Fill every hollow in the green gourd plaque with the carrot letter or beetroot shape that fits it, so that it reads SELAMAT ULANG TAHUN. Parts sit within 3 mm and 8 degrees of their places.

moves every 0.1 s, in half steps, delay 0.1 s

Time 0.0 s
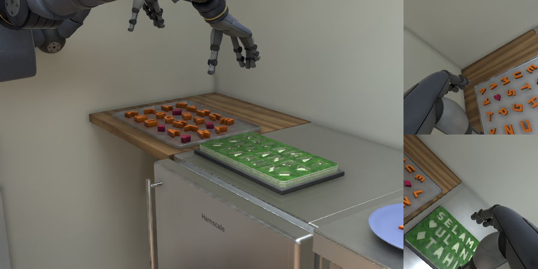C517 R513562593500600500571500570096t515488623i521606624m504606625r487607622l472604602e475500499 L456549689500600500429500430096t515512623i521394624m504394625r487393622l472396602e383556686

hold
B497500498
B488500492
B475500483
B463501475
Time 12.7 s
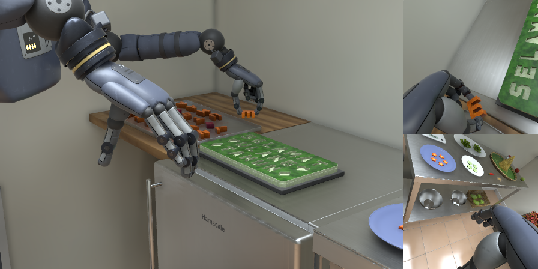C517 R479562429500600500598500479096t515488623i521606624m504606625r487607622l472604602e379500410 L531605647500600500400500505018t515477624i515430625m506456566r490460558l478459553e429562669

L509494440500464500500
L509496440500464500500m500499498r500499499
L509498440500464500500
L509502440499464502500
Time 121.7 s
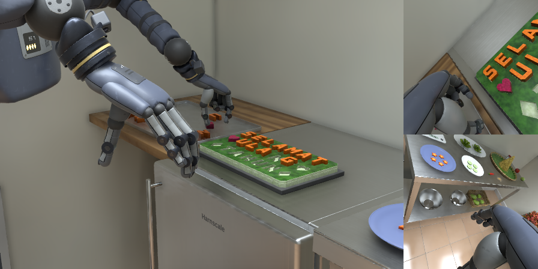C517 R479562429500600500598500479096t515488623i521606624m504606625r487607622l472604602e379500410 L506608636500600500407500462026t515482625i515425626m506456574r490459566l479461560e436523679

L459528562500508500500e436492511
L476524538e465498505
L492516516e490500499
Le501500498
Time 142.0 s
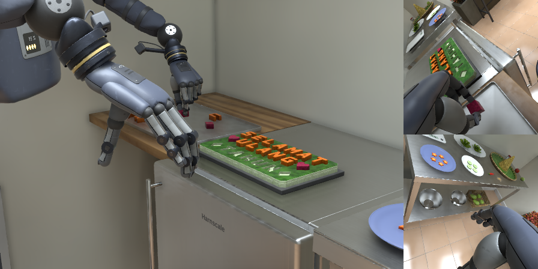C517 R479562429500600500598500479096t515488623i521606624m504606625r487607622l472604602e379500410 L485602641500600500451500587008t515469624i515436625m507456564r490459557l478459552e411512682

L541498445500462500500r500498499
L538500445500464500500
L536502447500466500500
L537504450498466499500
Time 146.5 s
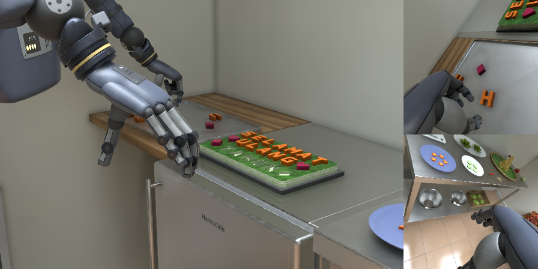C517 R479562428500600500598500479096t515488623i521606624m504606625r487607622l472604602e379500410 L471606680500600500400500492015t515474624i515432625m506457574r490459566l479461559e397497677

L449510598502484501500
L449514598502486501500
L453518597500486500500
L458522585500486500500
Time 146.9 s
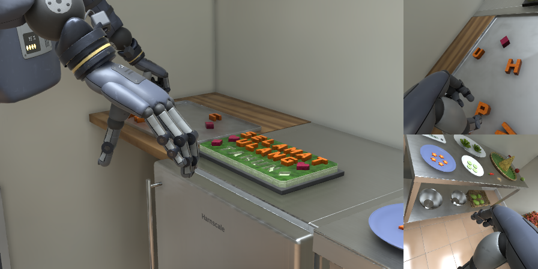C517 R479562429500600500598500479096t515488623i521606624m504606625r487607622l472604602e379500410 L460609701500600500402500481015t515474624i515432625m506457574r490459566l479461559e395496676

L466524568500486500500
L479520540
L492516516
hold
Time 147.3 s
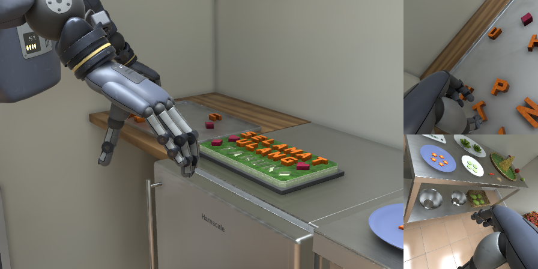C517 R479562429500600500598500479096t515488623i521606624m504606625r487607622l472604602e379500410 L453613714500600499403500474015t515474624i515432625m506457574r490459566l479461559e396501678

hold
hold
hold
L500504500t501505500i500496500
L500508500500498500500t501509500i500492500
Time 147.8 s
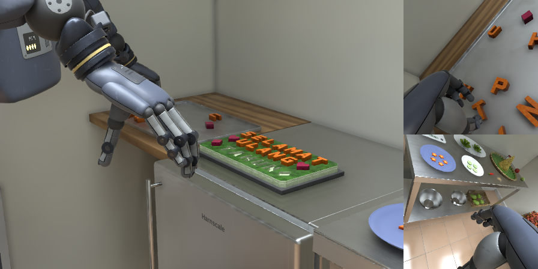C517 R479562429500600500598500479096t515488623i521606624m504606625r487607622l472604602e379500410 L453614714500600499403500474015t515474624i515432625m506457574r490459566l479461559e396502678

L500510500t500508500
L500510500
L500512500
L500514500
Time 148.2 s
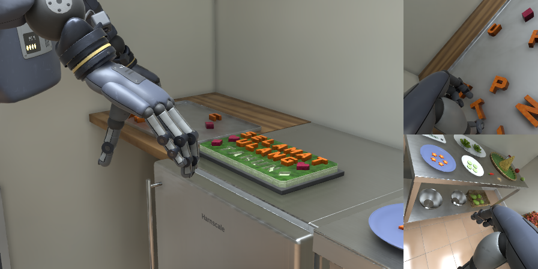C517 R479562429500600500598500479096t515488623i521606624m504606625r487607622l472604602e379500410 L453616714500600499404500473027t515482624i515425625m506456575r490459566l479461559e396503679

L500514500
L500512500
L500508500
hold
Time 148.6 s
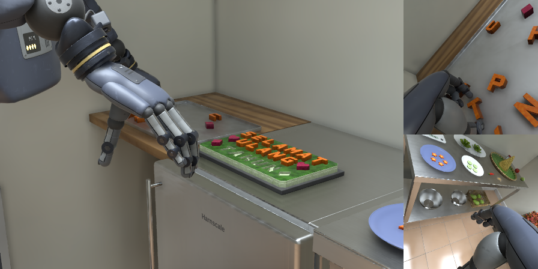C517 R479562429500600500598500479096t515488623i521606624m504606625r487607622l472604602e379500410 L453619714500600499404500473027t515483624i515424625m506456575r490459566l479461559e396506679

hold
hold
Lt500494500i499505500
L498502499
Li500505500
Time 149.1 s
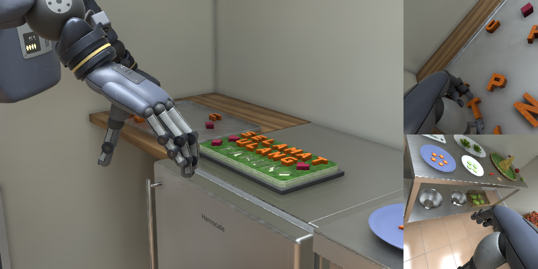C517 R479562429500600500598500479096t515488623i521606624m504606625r487607622l472604602e379500410 L453619714500600500404500473024t515480624i515426625m506456575r490459566l479461559e397506679

L500500500t500496500i500505500
Lt500496500i500505500
L500498500t500498499i500503499
L500486500t501494498i501507498m500500497r500500498l500500498
L501472498t501492498i501508498r500500497
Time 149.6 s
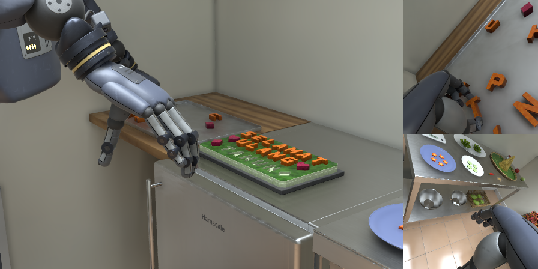C517 R479562429500600500598500479096t515488623i521606624m504606625r487607622l472604602e379500410 L453619714500600499404500473019t515477625i515429626m506457574r490459566l479461559e396506679

L507464485500498500500m500500497l500500497
L516460469500494500500m501500497r500500497
L529462443500492500500m501500497r500500497l501500498
L540466421500492500500m500500497l501499498
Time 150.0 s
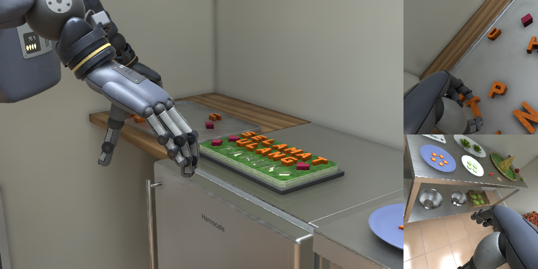C517 R479562429500600500598500479096t515488623i521606624m504606625r487607622l472604602e379500410 L455612711500600500404500471018t515477624i515430625m506456571r490459563l479460557e395500677

L546470411500494500500m500500497r500500497l501499498
L548476408500494500500
L548482408500494500500m500500497r500499497l500500498
L548486408500492500500
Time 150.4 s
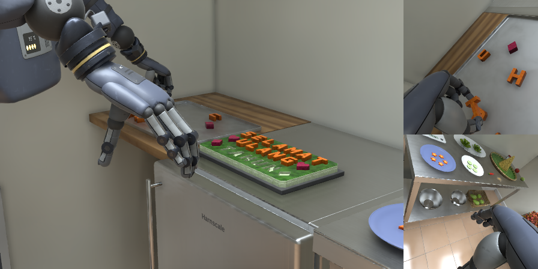C517 R479562428500600500598500479096t515488623i521606624m504606625r487607622l472604602e379500410 L465605692500600500406500466018t515477624i515430625m507456567r490459559l479460554e389499676

L550488406500492500500m500500497r500499498l500500498
L550490406498494499500
L548492408500494500500
L548494408500492500500m500499499r499499499l500499499
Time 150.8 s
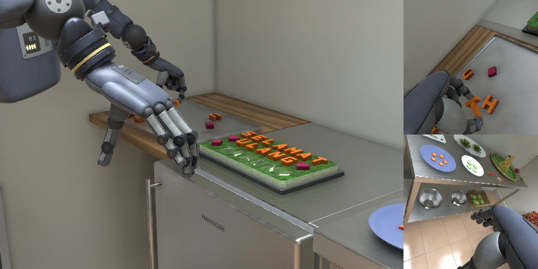C517 R479562429500600500598500479096t515488623i521606624m504606625r487607622l472604602e379500410 L476603672500600500408500461018t515477624i515430625m506456564r491459557l479460552e389508677

L550494406500492500500
L548496405499492502500
L548498405499494502500
L550500406500494500500
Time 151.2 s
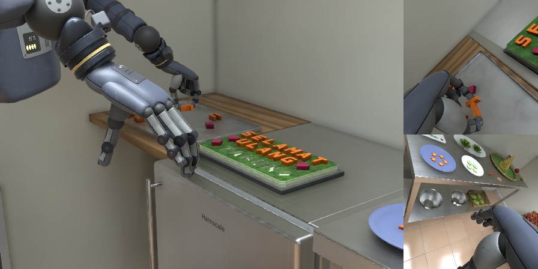C517 R479562429500600500598500479096t515488623i521606624m504606625r487607622l472604602e379500410 L487601652500600500410500456019t515477624i515430625m506455563r490458556l478459551e405516681

L550502406500492500500
L548502405500492500500
L548504405500494500500
L550508406500494500500
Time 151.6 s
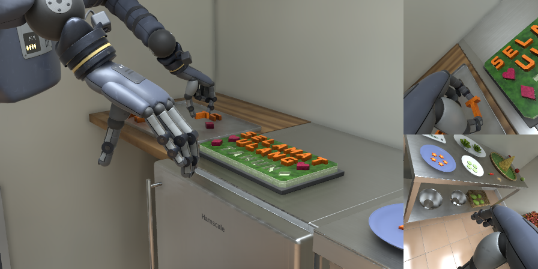C517 R479562429500600500598500479096t515488623i521606624m504606625r487607622l472604602e379500410 L498602632500600500413500451019t515477624i515430625m506455563r490458556l478459551e431522680

L548514408502492501500e628522437
L547518409500492500500e617516431
L540526421500494500500
L530530439500494500500
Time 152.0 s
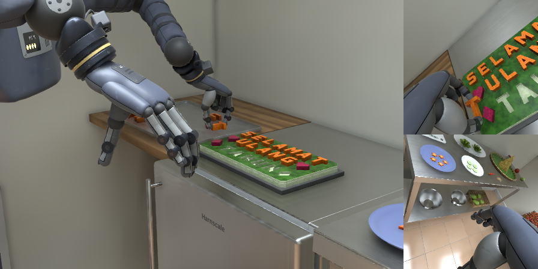C517 R479562429500600500598500479096t515488623i521606624m504606625r487607622l472604602e379500410 L509604612500600500416500446019t515477624i515430625m506455563r490458556l478459551e459526668

L517526464
L505516488
L500508500
hold
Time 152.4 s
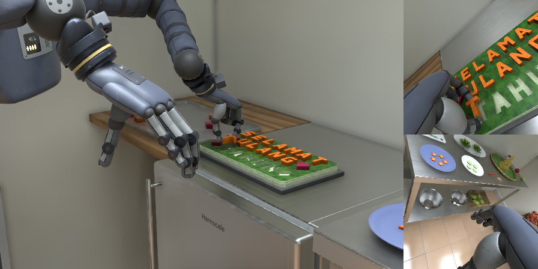C517 R479562428500600500598500479096t515488623i521606624m504606625r487607622l472604602e379500410 L513610603500600500417500444019t515477624i515430625m506455563r490458556l478459551e469530659

hold
hold
L498510499
L496522499
